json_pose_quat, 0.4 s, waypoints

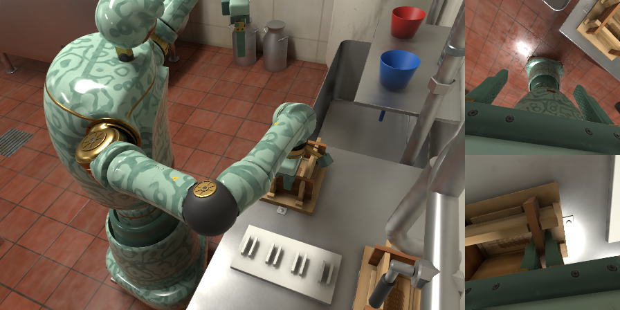R 511 -187 57, 1 0 -100, -37 -93 0, 10. L 397 111 299, 0 0 -100, 0 -100 0, 110. Base. Camera 419 -761 758, -6 69 -72, 100 2 -6
{"right": {"position": [0.511, -0.187, 0.057], "rotation": [0.000, -0.982, 0.191, -0.003], "gripper": 0.010}, "left": {"position": [0.397, 0.111, 0.299], "rotation": [0.000, -1.000, 0.000, 0.001], "gripper": 0.110}, "base": [0.000, 0.000, 0.000]}

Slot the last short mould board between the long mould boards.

{"right": {"position": [0.511, -0.187, 0.056], "gripper": 0.036}, "left": {"position": [0.396, 0.111, 0.299]}}
